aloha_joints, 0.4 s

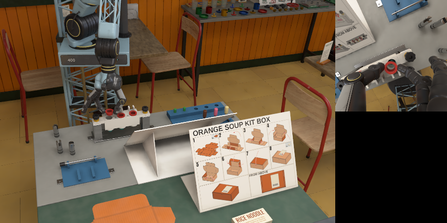R joints -53 25 -37 137 35 18 89, 513 141 940, 16 -3 -99, -21 -98 -1, 32, tips 0 -29 176, 30 104 171, 0 26 178, -30 105 171. Torso joints 527. Base. Camera 1815 248 1786, -83 10 -55, 9 99 3
[-0.926, 0.430, -0.648, 2.386, 0.604, 0.307, 1.554, 0.21, 0.000, -0.029, 0.176, 0.030, 0.104, 0.171, 0.000, 0.026, 0.178, -0.030, 0.105, 0.171, 0.527, 0.000, 0.000, 0.000]

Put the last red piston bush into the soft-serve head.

[-0.887, 0.453, -0.610, 2.388, 0.655, 0.281, 1.512, 0.11, 0.000, -0.026, 0.175, 0.030, 0.104, 0.172, 0.000, 0.021, 0.177, -0.030, 0.103, 0.171, 0.526, 0.000, 0.000, 0.000]
